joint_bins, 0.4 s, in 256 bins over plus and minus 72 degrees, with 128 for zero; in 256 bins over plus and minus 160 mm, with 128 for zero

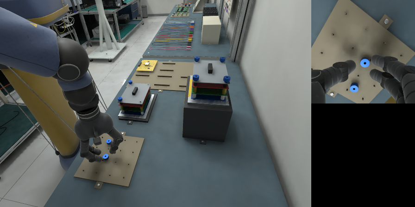R joints 66 90 -108 113 -52 -15 -87, 392 -648 43, -1 1 -100, -97 -26 1, 27, tips 0 -25 177, 15 24 178, -15 24 178. Torso joints 894. Base. Camera 570 -1029 538, 3 78 -62, 99 -10 -7

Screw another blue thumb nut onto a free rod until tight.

126 126 127 126 131 128 127 46 128 128 128 128 128 128 128 128 128 128 128 128 128
